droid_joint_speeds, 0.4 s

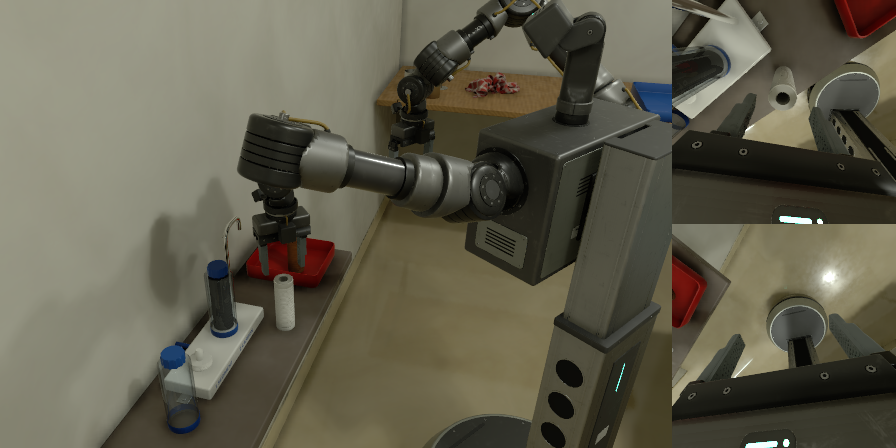R joints 137 -9 -129 102 -36 37 -158, 456 15 234, 0 0 -100, 0 -100 0, 110. L joints -28 114 23 127 -71 12 125, 365 476 164, 0 0 -100, -25 -97 0, 70. Torso joints 697. Base. Camera -529 1039 854, 68 -54 -49, -62 -79 0

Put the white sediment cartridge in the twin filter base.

[0.00, 0.00, 0.00, 0.01, 0.00, 0.00, 0.00, 0.00, -0.36, -0.02, -0.04, -0.05, 0.25, -0.28, -0.03, 0.47, 0.000, 0.000, 0.000, 0.000]
